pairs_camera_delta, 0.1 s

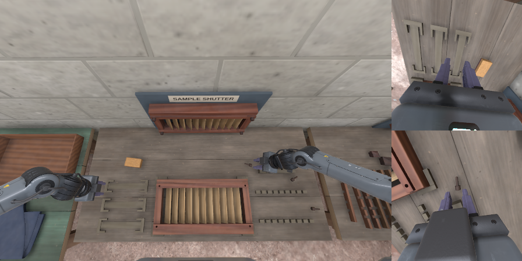R 331 182 860, -31 28 91, 19 -92 35, 28. L -435 265 724, -2 36 93, 0 -93 36, 32. Base. Head 0 69. Camera 943, 0 -36 -93

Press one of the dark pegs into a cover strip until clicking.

R: position x=+2 y=+5 z=+13 rotation rx=-0.3 ry=+0.4 rz=+3.2 | L: position x=+0 y=+0 z=+0 | base forward=+0 left=+0 turn_left=+0.0
